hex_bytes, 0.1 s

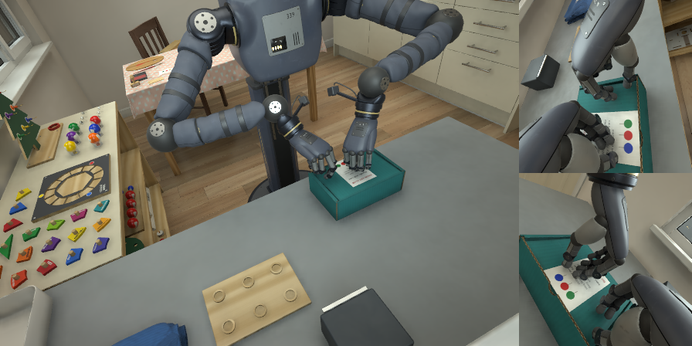R 82 561 622, 10 99 -9, 75 -14 -65, 17, tips 15 31 125, 24 62 125, 6 63 125, -9 40 66, -21 39 60. L 176 561 647, 11 98 16, 56 -20 81, 9, tips 15 -34 125, 21 -57 125, 4 -59 125, -13 -60 121, -28 -62 109. Base. Camera 1410, -12 65 75, 98 17 0

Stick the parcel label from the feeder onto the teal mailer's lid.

800800800800800800D17800800800800800800800800800800800800800800800858833809800800800DF0800800800800800800800800800800800800800800800800800800
